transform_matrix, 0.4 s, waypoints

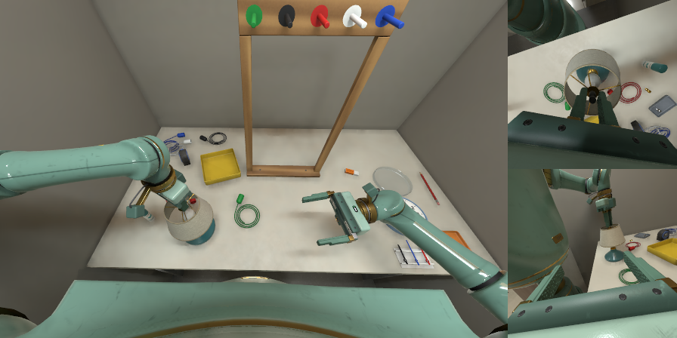R 289 -158 220, -16 98 -8, 99 16 -3, 110. L 328 222 212, -1 0 -100, 49 87 -1, 20. Base. Camera 115 2 671, 61 1 -80, 2 -100 0
right matrix: 0.017 0.987 -0.162 0.289 0.080 0.160 0.984 -0.158 0.997 -0.030 -0.076 0.220; gripper: 0.110
left matrix: -0.873 0.487 -0.010 0.328 0.488 0.873 -0.003 0.222 0.007 -0.008 -1.000 0.212; gripper: 0.020
base: 0.000 0.000 0.000

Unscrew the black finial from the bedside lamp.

right matrix: 0.016 0.986 -0.168 0.288 0.074 0.166 0.983 -0.158 0.997 -0.028 -0.070 0.221
left matrix: -0.157 0.988 -0.011 0.328 0.988 0.157 0.004 0.222 0.005 -0.010 -1.000 0.212
